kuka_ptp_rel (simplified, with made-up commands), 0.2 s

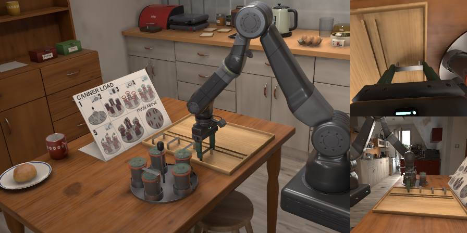R joints -16 42 96 0 43 16, 515 66 800, -1 0 -100, -1 100 0, 74. Torso joints 392. Base. Camera -292 1112 1536, 62 -68 -40, -76 -65 -8

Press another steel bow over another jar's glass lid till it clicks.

PTP_REL {A1 -0.46, A2 -3.51, A3 -1.82, A4 -0.01, A5 5.32, A6 0.47}
GRIP(63.7)
